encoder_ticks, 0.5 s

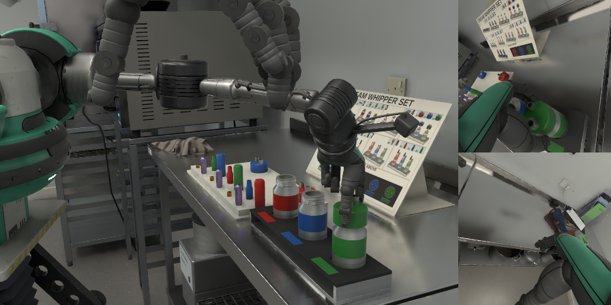R joints 121 95 -73 121 -90 101 -146, 339 -403 398, -1 0 -100, 98 -19 -1, 96, tips 15 -12 123, 21 106 124, 4 106 125, -13 107 122, -28 104 102. L joints 89 -5 -91 48 55 -103 113, 590 5 136, 0 -1 -100, -46 -89 1, 62, tips 15 -8 124, 24 -85 126, 6 -86 125, -10 -40 66, -21 -39 60. Torso joints 344. Base. Camera 351 -692 426, 5 97 -25, 100 -6 -3
3420,3132,1222,3424,1019,3196,385,96,15,-12,123,21,106,124,4,106,125,-13,107,122,-28,104,102,3058,1990,1011,2598,2668,881,3337,62,15,-8,124,24,-85,126,6,-86,125,-10,-40,66,-21,-39,60,344,0,0,2048

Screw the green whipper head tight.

3420,3132,1222,3425,1019,3196,386,96,15,-12,123,21,106,124,4,106,125,-13,107,122,-28,104,102,3058,1985,1009,2591,2666,885,3324,49,15,-16,124,24,-77,126,6,-78,125,-10,-41,66,-21,-39,60,344,0,0,2048
